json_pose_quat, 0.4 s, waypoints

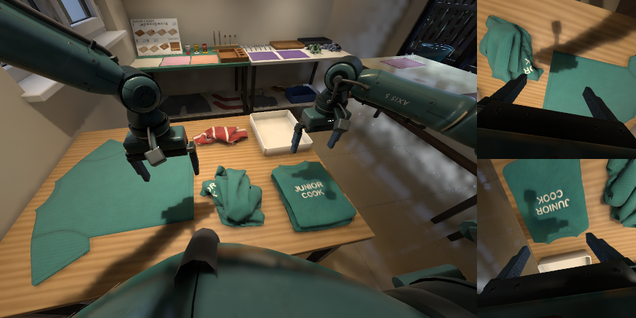R 452 -303 964, 0 0 -100, 0 100 0, 110. L 404 104 982, 0 0 -100, 0 100 0, 110. Base. Head -10 46. Camera 109 -14 1312, 68 -12 -72, -17 -99 0
{"right": {"position": [0.452, -0.303, 0.964], "rotation": [0.000, 0.000, 1.000, 0.000], "gripper": 0.110}, "left": {"position": [0.404, 0.104, 0.982], "rotation": [0.000, 0.000, 1.000, 0.000], "gripper": 0.110}, "base": [0.000, 0.000, 0.000], "head": [-0.173, 0.804]}

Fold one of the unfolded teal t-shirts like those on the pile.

{"right": {"position": [0.444, -0.262, 0.964], "rotation": [0.000, 0.072, 0.997, 0.000], "gripper": 0.104}, "left": {"position": [0.394, 0.136, 0.981], "rotation": [0.000, 0.037, 0.999, 0.001], "gripper": 0.104}}
